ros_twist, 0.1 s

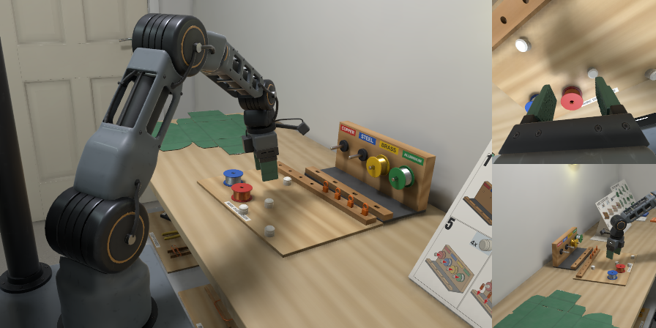R 493 276 890, 14 -6 -99, -26 -96 2, 66. Base. Camera -4 -639 1314, 40 84 -37, 90 -43 2

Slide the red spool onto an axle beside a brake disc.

twist: {linear: {x: -0.118, y: 0.066, z: -0.018}, angular: {x: 0.19, y: 0.65, z: -0.05}}
gripper: {position: 0.066}
cmd_vel: {linear: {x: 0.000, y: 0.000}, angular: {z: 0.00}}
